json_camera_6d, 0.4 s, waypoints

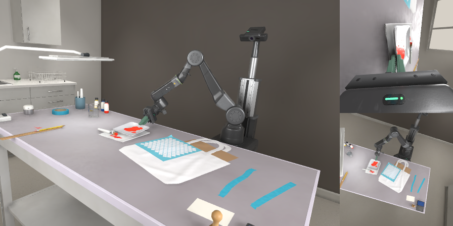R -180 71 1437, -55 61 -57, -24 -77 -60, 4. Camera 450, 7 -97 -23
{"arm": {"position": [-0.180, 0.071, 1.437], "rotation": [0.803, 0.193, -0.563, -0.235, -0.766, -0.598], "gripper": 0.004}}

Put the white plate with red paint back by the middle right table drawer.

{"arm": {"position": [-0.181, 0.076, 1.438], "rotation": [0.804, 0.195, -0.562, -0.256, -0.740, -0.623], "gripper": 0.000}}
